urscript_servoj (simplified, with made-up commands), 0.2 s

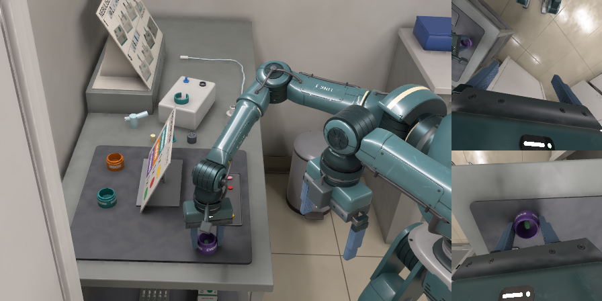R joints 95 59 -115 93 -88 69 -39, 472 -354 912, 0 0 -100, 95 -32 0, 49. L joints 122 7 -92 79 -59 98 -107, 416 -31 1226, 0 0 -100, 0 100 0, 110. Torso joints 446. Base. Camera 910 430 1880, -41 -68 -61, -87 49 4
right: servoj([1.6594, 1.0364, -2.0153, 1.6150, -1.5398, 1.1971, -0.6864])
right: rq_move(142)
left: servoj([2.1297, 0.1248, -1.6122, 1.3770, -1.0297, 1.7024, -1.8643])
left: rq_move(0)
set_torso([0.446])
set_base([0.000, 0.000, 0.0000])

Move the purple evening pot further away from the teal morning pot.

right: servoj([1.6478, 1.0254, -2.0161, 1.6001, -1.5402, 1.1893, -0.6890])
right: rq_move(161)
left: servoj([2.1286, 0.1232, -1.6130, 1.3734, -1.0303, 1.7029, -1.8665])
set_base([0.000, 0.000, -0.0003])
